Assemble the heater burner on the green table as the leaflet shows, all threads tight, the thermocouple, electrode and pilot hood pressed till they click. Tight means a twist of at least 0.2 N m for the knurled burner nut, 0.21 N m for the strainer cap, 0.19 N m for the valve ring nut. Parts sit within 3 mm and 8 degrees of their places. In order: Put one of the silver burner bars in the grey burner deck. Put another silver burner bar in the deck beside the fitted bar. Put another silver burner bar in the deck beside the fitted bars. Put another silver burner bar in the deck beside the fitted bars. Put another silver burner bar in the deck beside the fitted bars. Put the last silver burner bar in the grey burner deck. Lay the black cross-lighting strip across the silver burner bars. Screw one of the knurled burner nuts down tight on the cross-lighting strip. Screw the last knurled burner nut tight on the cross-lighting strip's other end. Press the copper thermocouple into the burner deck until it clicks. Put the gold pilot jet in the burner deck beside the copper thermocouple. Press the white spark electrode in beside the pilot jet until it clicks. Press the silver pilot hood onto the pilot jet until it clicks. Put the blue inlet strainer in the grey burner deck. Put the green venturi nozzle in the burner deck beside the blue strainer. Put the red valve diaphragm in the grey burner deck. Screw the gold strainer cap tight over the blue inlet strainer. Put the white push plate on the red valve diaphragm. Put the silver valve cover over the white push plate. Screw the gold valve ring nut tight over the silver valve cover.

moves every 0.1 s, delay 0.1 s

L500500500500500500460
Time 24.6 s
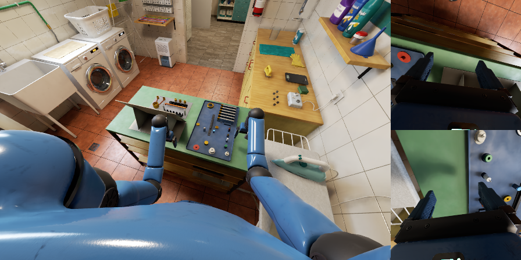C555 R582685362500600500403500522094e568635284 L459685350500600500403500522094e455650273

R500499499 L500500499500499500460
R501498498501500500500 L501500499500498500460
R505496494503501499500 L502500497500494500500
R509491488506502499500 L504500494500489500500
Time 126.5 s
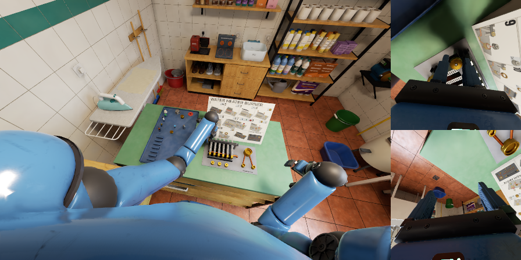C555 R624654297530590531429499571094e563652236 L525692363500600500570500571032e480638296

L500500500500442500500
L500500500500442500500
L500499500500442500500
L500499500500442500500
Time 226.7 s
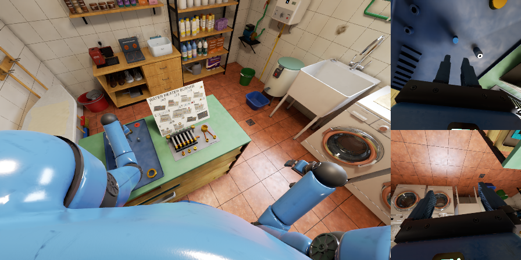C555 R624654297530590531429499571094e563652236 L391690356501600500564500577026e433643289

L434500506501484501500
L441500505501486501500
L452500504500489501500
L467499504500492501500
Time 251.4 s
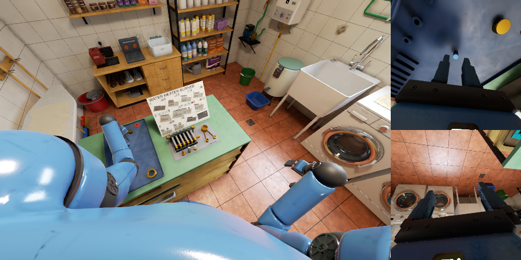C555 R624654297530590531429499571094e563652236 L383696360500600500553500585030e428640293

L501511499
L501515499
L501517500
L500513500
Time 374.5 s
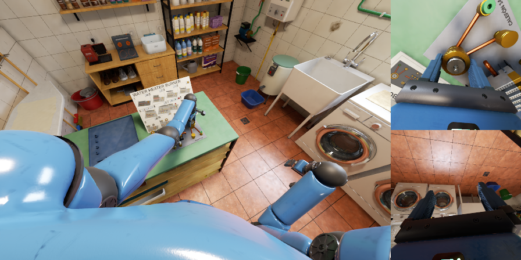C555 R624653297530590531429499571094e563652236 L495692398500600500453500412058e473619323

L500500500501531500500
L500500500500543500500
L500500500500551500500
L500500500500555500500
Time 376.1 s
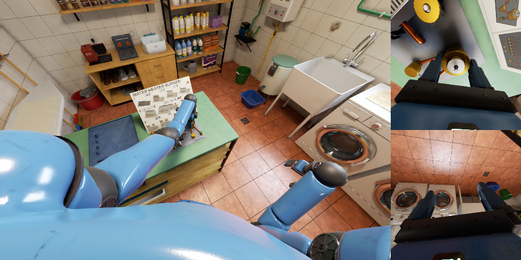C555 R624653297530590531429499571094e563652236 L495693398500600501536499593058e473619323

L499500500499555500500
L499500501500555500500
L499500501500553500500
L499500501500547501500
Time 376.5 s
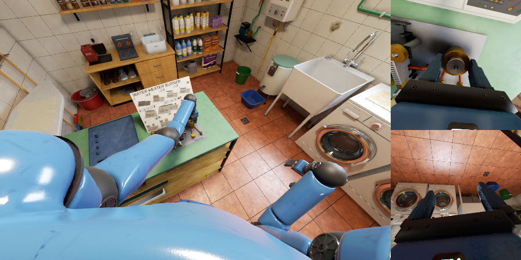C555 R624653297530590531429499571094e563652236 L495693398500600500593499536058e473620323

L500500501500539501500
L500500501500523501500
L500500501500508501500
hold
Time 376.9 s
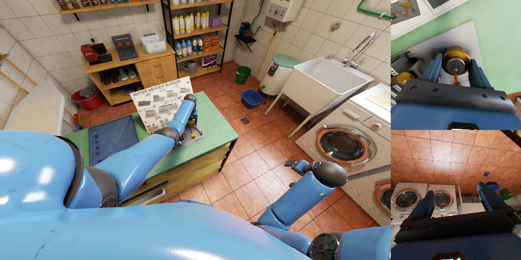C555 R624653297530590531429499571094e563652236 L495693398501600500600499490058e473619323

hold
L500500500500500500500
hold
hold
hold
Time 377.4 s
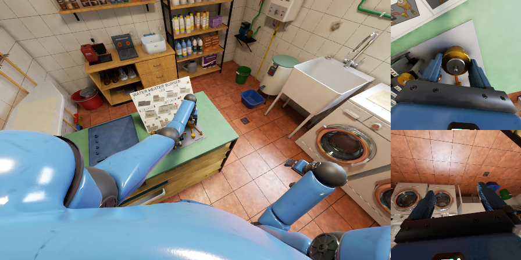C555 R624653297530590531429499571094e563652236 L495693398501600500599499489058e473620322

L500500500500500500510
hold
hold
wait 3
L500500500500493500500
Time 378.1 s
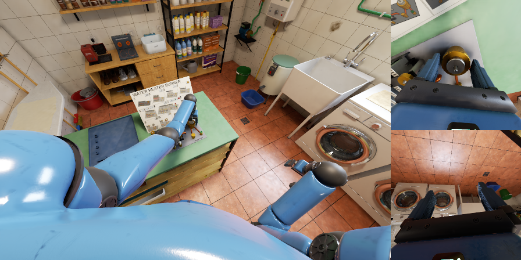C555 R624653297530590531429499571094e563652236 L495693398501600500599499489068e473620322

L500500500500479501500
L501500500500464501500
L501500500500452500500
L500500500500445500500
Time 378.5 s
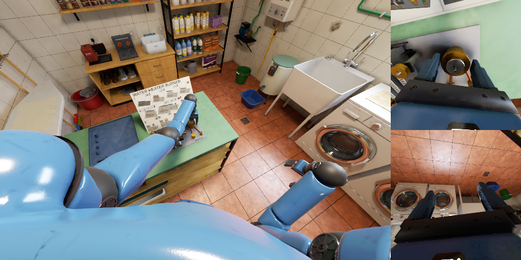C555 R624653297530590531429499571094e563652236 L495693398500600500599500511068e473619323

L499499500500442500500
L500499500500441500500
L500500500500441500500
L500500500500442500500
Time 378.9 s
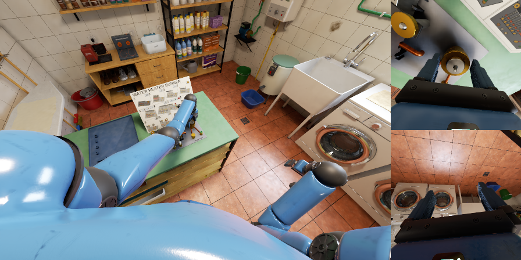C555 R624653297530590531429499571094e563652236 L495693398500600500549500587068e473619323

L500500499500442500500
L500500499500442500500
L500500500500442500500
L500499500500442500500
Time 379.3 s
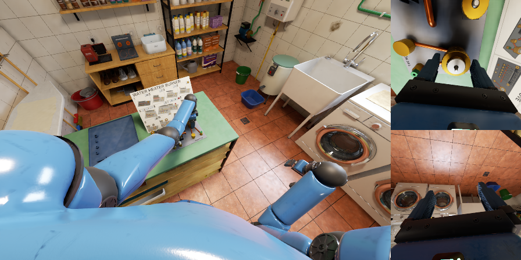C555 R624653297530590531429499571094e563652236 L495693398500600500463500593068e473619323

L500499500500441500500
L500500500500441500500
L500500500500442500500
L500500499500442500500
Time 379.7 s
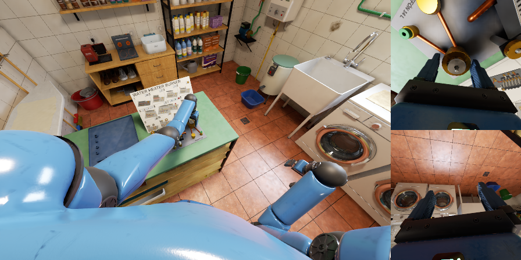C555 R624653297530590531429499571094e563652236 L495693398500600500405500530068e473619323

L499500499500442500500
L499499500500441500500
L500499500500441500500
L500500500500442500500
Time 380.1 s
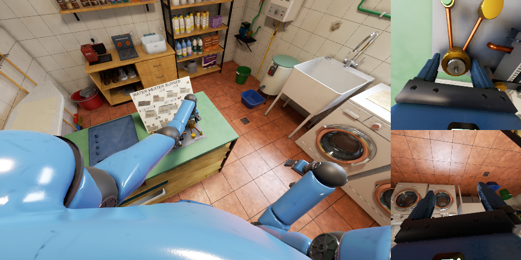C555 R624653297530590531429499571094e563652236 L495693398500600500417500445068e473619323

L500500500500442500500
L500499500501442500500
L500500500501442500500
L500500499500442500500
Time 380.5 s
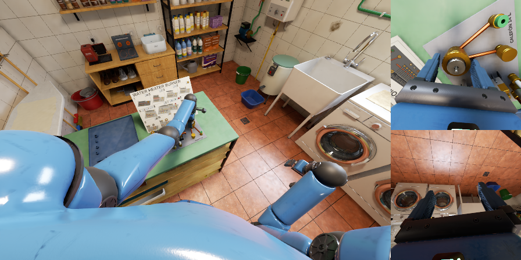C555 R624653297530590531429499571094e563652236 L495693398500600500479500402068e473619323

L500499500500441500500
L500500500500444500500
L500500500500451500500
L500499500500463500500
